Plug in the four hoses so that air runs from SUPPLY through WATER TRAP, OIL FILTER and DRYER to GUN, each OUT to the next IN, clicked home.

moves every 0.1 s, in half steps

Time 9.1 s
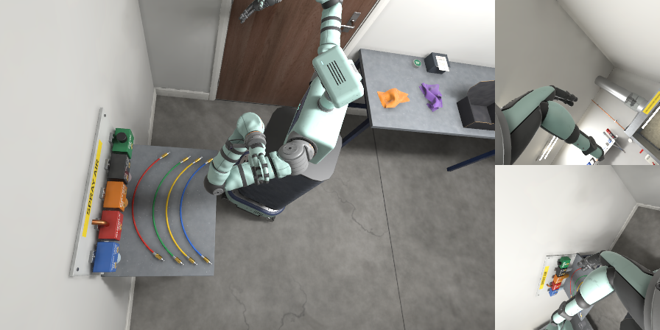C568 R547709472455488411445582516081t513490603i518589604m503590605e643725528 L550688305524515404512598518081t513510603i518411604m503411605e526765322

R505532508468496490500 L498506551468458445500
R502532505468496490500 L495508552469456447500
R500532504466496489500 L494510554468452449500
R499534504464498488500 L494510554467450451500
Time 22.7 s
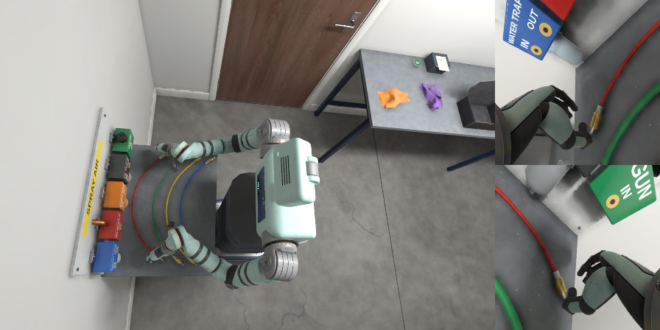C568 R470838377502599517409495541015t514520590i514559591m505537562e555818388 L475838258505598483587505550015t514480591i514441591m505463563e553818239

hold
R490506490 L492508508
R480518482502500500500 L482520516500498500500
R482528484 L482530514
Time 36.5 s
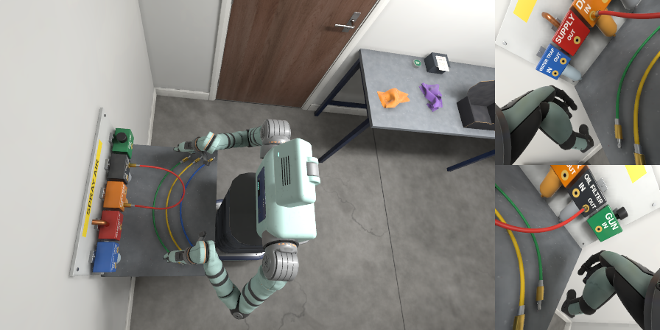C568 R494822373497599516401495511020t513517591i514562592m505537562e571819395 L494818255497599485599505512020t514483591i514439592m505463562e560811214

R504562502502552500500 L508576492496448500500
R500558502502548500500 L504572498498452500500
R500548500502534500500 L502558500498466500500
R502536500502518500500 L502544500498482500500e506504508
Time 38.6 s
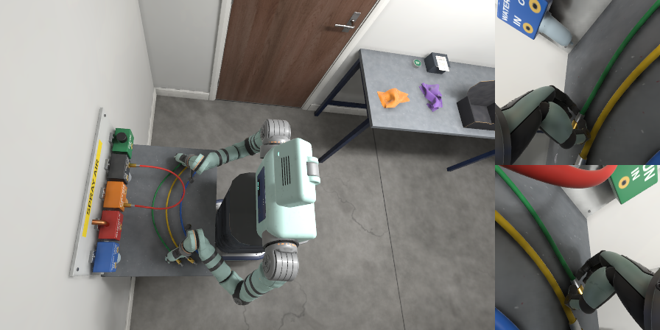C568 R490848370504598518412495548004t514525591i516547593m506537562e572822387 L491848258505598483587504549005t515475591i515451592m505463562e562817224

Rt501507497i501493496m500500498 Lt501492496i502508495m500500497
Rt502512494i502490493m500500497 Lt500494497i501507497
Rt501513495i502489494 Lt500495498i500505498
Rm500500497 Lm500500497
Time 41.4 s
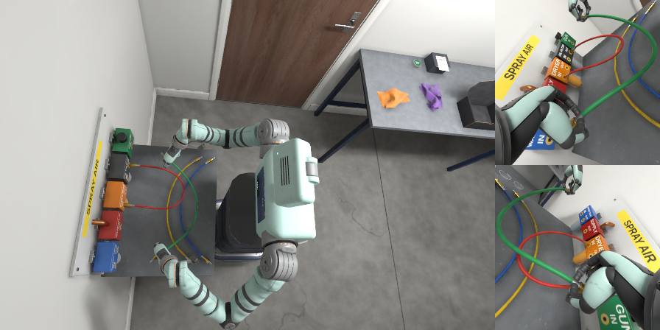C568 R478800351485599504443495418001t514528591i516545592m506538553e541812389 L478804261486599495559504419002t514472590i516454592m506462552e547799206

R460494466498452500500e452474479 L462500508500550500500
R460500466498452500500e452474477 L462504508500548500500
R458506468500452500500e454474474 L460508506500548500500
R458510470500452500500e454472472 L460508506500548500500
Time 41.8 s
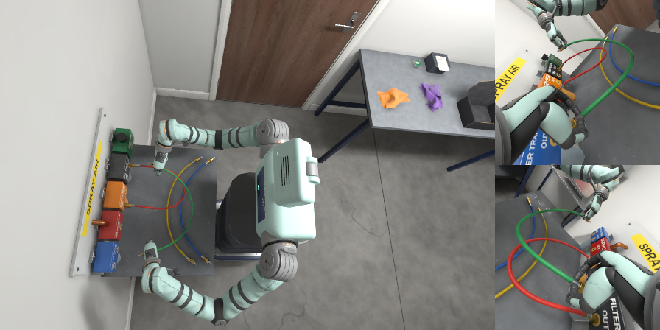C568 R469801343486599499477495403001t514528591i516545592m506538553e531806385 L469806263486599501525505403002t514472590i516454592m506462552e538796210

R458514470500452500500e456470470 L462510506500548500500
R456528470500462500500e462472474 L458516506500538500500
R450542467500480500500e470474476 L450522507500522502500
R454540474500492502500e478480484 L454522508
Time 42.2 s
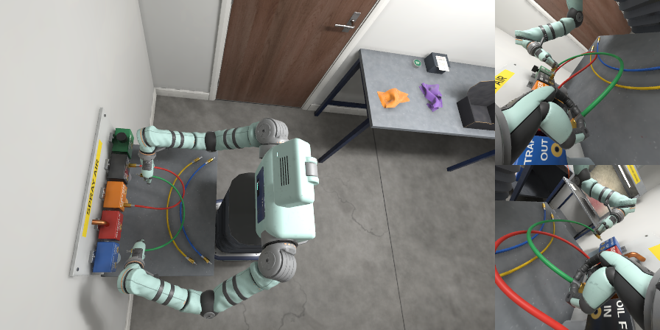C568 R458809336488599495501495400001t514528591i516545592m506538553e523800379 L458810264487599505501505400002t514472590i516454592m506462552e528792217

R466530482e486486488 L468516506
R482518492 L482510504498500500500
R496504498
R502498500
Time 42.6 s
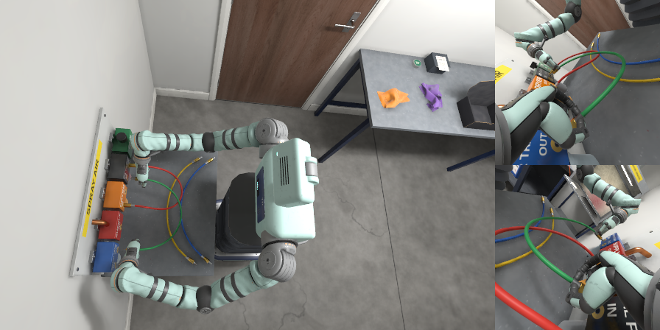C568 R454813334487599495501495400001t514528591i516545592m506538553e521798377 L455813264488599505501505400002t514472590i516454592m506462552e524791221

hold
L502496500
L500496500500500502500
hold
hold
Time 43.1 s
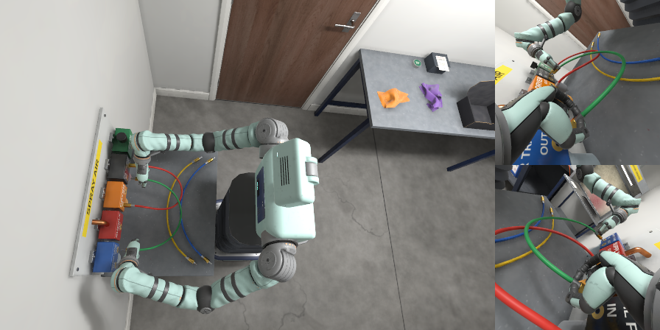C568 R454813334487599495501495400001t514528591i516545592m506538553e521798377 L454813264487599504501505400002t514472590i516454592m506462552e524791221

hold
L504496502
hold
L504498502
hold
R504496502
hold
R502500502 L500498502
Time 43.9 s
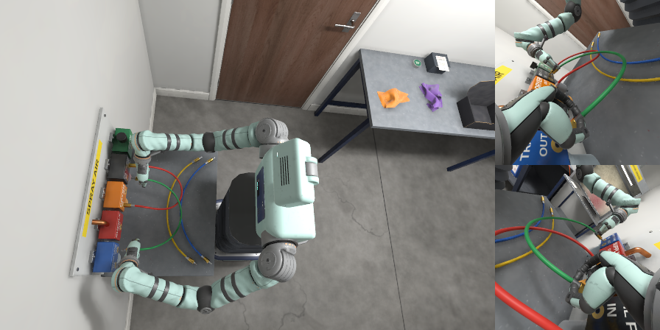C568 R454813334487599495501495400001t514528591i516545592m506538553e521798377 L455813265487599504501505400002t514472590i516454592m506462552e525791221

R494512506 L496502504t502488495i503512492
R488518508 L490506504
R484510506 L484504504500500500500
R484502502e486484504 L484498502
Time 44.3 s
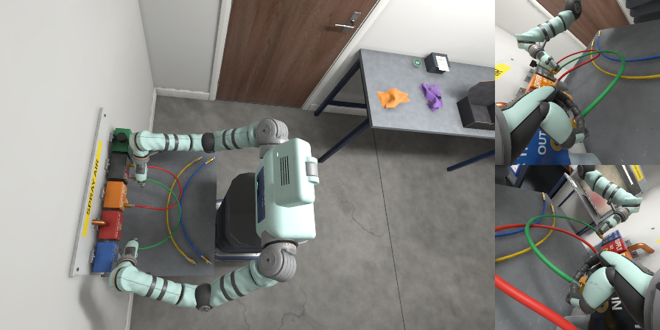C568 R451816335487599495501495400001t514528591i516545592m506538553e520797377 L452814265487599505501505400002t514472591i516454592m506462552e523790223

R490498502e488484510 L490496500
R496494502e492488508 L494496500
R498494502e494492504
hold
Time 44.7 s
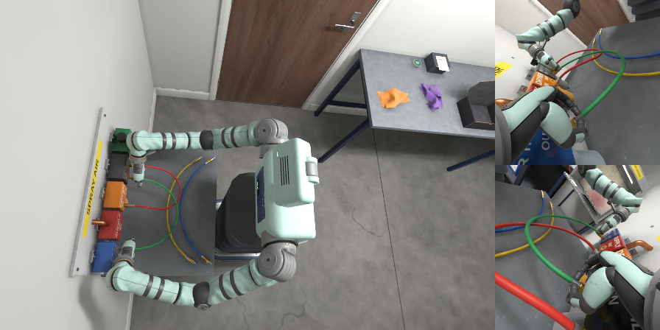C568 R449816335487599495501495400001t514528591i516545592m506538553e518795378 L450814265487599505501505400002t514472591i516454592m506462552e522789224

R502498500
hold
hold
hold
R502496500 L500496500
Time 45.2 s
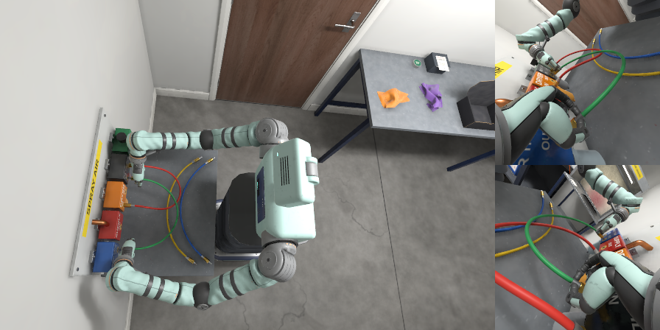C568 R449816335487599495501495400001t514528591i516545592m506538553e518795378 L450814265487599504501505400002t514472591i516454592m506462552e522789224

R502490500 L500492500
R502482498 L500488498
R502478498 L498488496
R500480498 L496488496
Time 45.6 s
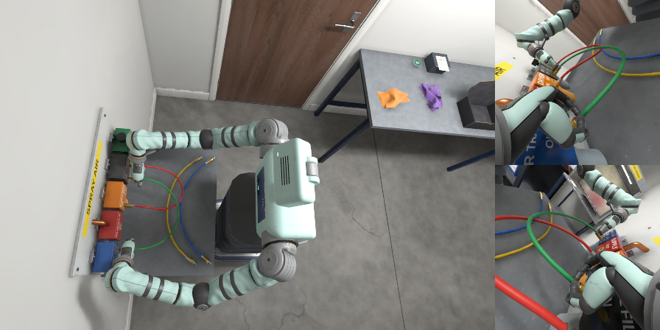C568 R449813335487599495501495400002t515528591i516545593m506538553e518794379 L450813265487599505501505400002t514472591i516454592m506462552e521788224

R492486498 L490490498
R484492500 L484494500
R484496500 L482496500
R484498500 L484498500
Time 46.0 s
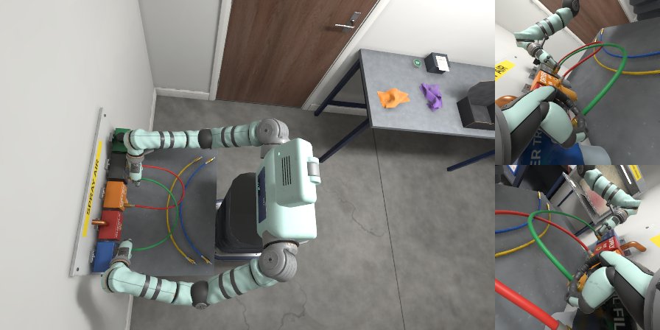C568 R447812334487599495501495400002t517527591i516545593m506538553e516792378 L447812264487599505501505400002t516472591i515454592m506462552e519786225

Lt499488495i503513491
R494498502
hold
hold
R494500502t500519489i503482487m500500501 L488496498t500483490i504518485m500500501
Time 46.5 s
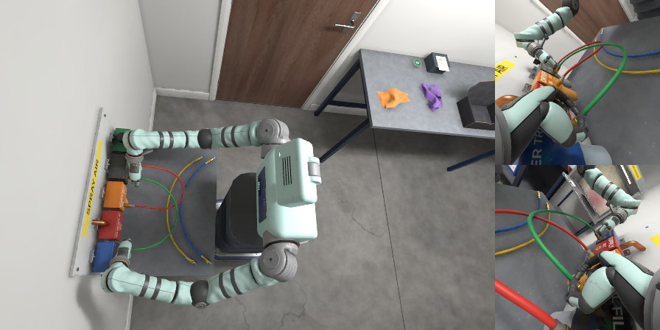C568 R447812334487599495501495400002t517527591i516545593m506538553e515791377 L447812264487599505501505400002t516472591i516454592m506462552e518786226

Rt502524484i505478481 L482496496t501478486i506521480
Rt502525484 L476496496t502476484i505521482
R490500502i505478480 L476498496i505522481
R484500502m500500499 L478494498
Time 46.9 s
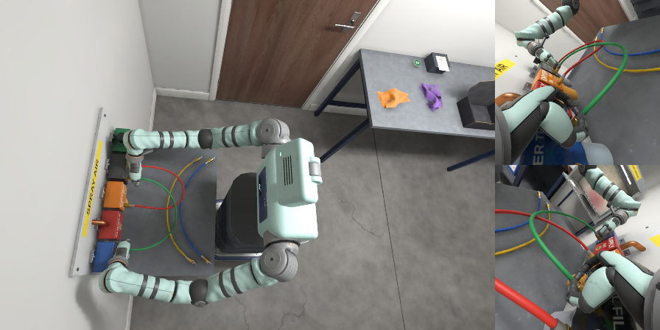C568 R447812335486599495501495400001t516528591i516546593m506538553e515791377 L446812264487599505501505400001t516472591i516454592m506462553e517784227

R480500502 L478496500
R474500502 L482496500
R472500504 L486496498
R476500504 L488496498
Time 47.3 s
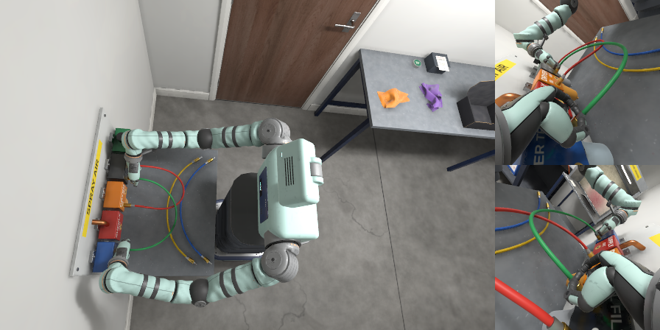C568 R445812335487599495501495400001t518529591i516546593m506538553e514789377 L446812264486599504501505400001t516471591i516454593m506462553e517784227

R482500500
R492498500 L490498500
R498498502 L492498500
R500498502
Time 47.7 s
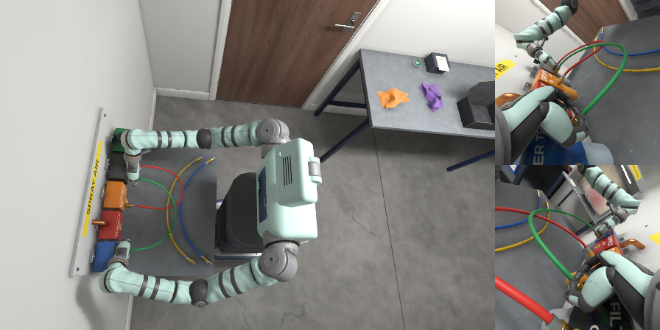C568 R445812335486599495501495400001t518529591i516546593m506538553e514789377 L446812264487599505501505400001t516471591i516454593m506462553e517785227

hold
R498498500
hold
L494496498
R502498500 L500496498
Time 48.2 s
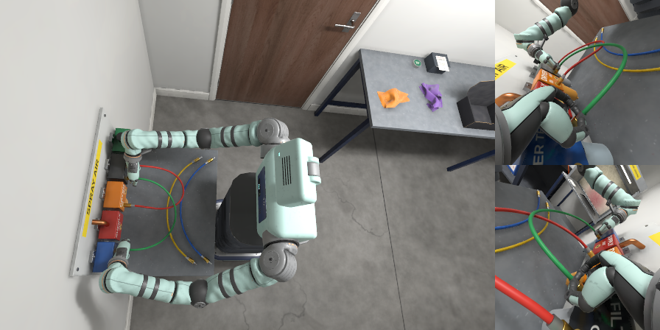C568 R445812335487599495501495400000t517529591i516546593m506538553e514790377 L446812264487599505501505400001t516471591i516454593m506462553e518785226

R506498500 L506496498
R502498500 L502496500
R498496500 L496496500
R496496502
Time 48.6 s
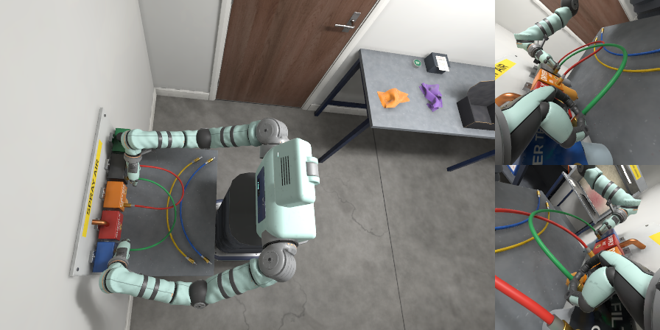C568 R445812335487599495501495400000t517529591i516546593m506538553e515790377 L446812264487599505501505400001t516471591i516454593m506462553e518785226

hold
hold
R498496502t501513493i503487491 L496494500t501487493i502513492
R500490502t499500500i500499500 L498490498t499500500i500501500
R506474504t500499500i500501500 L504476498t500501500i500499500
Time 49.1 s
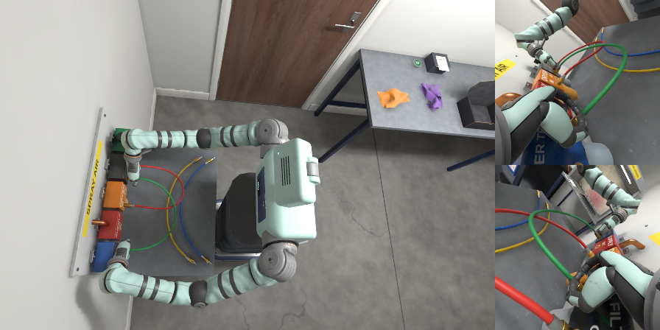C568 R445811335487599495501495400002t517528592i515547594m506538553e515790377 L446812264487599505501505400002t516472591i516453594m506462553e518785226

R514458508500504500500t500498500i500501500 L512460496500496500500t499502500i499499500e504498490
R538454522500520500500t500498499i500503499 L536454492500480500500t500503500i500498499
R564458535500536500500t499492501i499509499m500499504e544544546 L562458491500464500500t499507500i499492499m500501504
R576472541498548500500t497488500i498514498m500500505e557554549 L576470491500452500500t499511501i499487499m500500505
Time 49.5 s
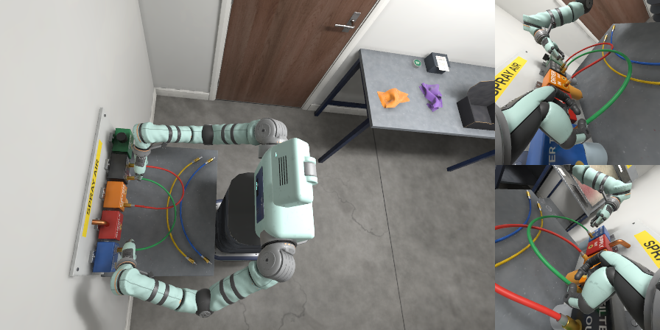C568 R454803340486599498482495402008t517524591i515552593m506537554e519795385 L454803262486599501520504402008t515476591i515449592m506463555e524788219

R574490545498554500500i498513499m500500505e566552545 L578486491502446500500t498510500i498487499m500500505
R570504545500556498500t498495499i499508499m500500505e568548539 L574500491502444500500t499506499m500500505
R566510545500556498500m500500504e570544535 L570508491500444500500t499502499
R566512545500556500500m500499504e572540531 L570512491500446500500i500499500m500501503
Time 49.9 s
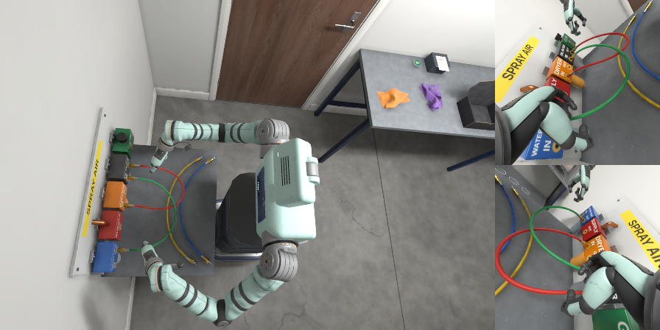C568 R469804350485599503443494418020t514517591i514562591m506537560e535806394 L470804260486599495559505420020t514483590i514438592m506463561e540797209

R566512547500556500500e570534525 L570510491500446500500e562528483
R568510545500556498500e568530519 L572510491500444498500m500500501e556526489
R568510545502556498500e566526511 L572510491500444498500e552522493
R568512545502558500500e566526505 L570512491500444500500e548522499
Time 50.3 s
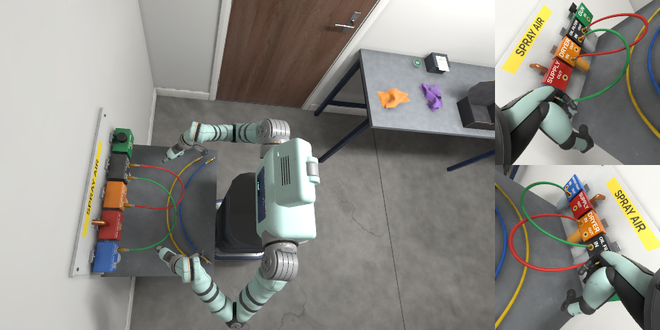C568 R484806360488599510414494449020t514517591i514562591m506536562e550813398 L486807257489599490587505451020t514483590i514438592m506463562e553802206

R564514545502558500500e564526499 L564518489498444500500e544526508
R545520552502556498500e558522493 L546528482498444500500e538530518
R527528558502556498500 L528534478498444500500e534532528
R523540552504558498500 L526544482498444498500
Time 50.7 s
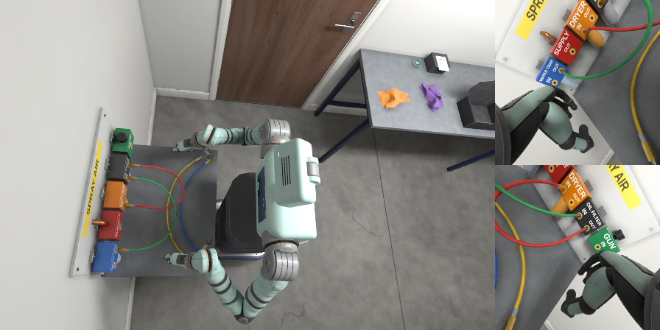C568 R493812372493599514401495489020t514517591i514562591m506536562e564817397 L495814253493599485600506492020t514483590i514438592m506463562e562809209

R530552542504556500500 L534552490498444498500
R544562522504556500500 L550558503496444498500
R556568505504556498500 L562562515496444500500
R556568495504554498500e564512459 L550562515498448500500
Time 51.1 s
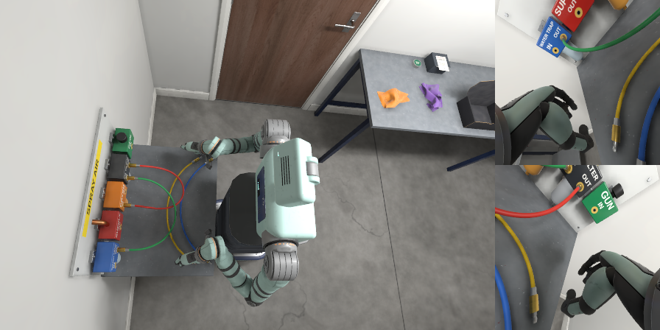C568 R503826376501598518405495531020t514517591i514562591m506536562e579821391 L506827254501598483594505534020t514483590i514438592m506463562e575818223

R546566488504548498500e550508463 L526560506498454498500
R528556490504534498500 L510550502496466498500
R512542496502518498500 L506538500498480498500
R502524498500508500500 L502520500
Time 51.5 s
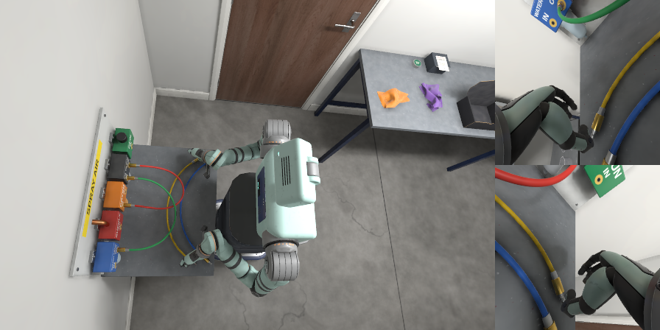C568 R508837374506598519414495551020t514517591i514562591m506536562e587822386 L509837254506598482584505554020t514483590i514438592m506463562e581822231

L502506500
R502498500
hold
hold
hold
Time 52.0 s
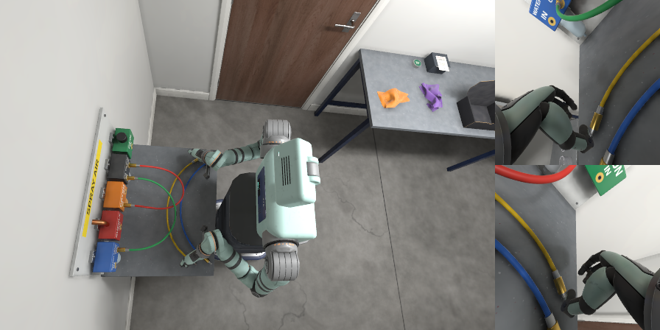C568 R508838374505598519415495552020t514517591i514562591m506536562e588822386 L509838254506598482584505553020t514483590i514438592m506463562e581821231

hold
L500498500
R498498500 L498498500
hold
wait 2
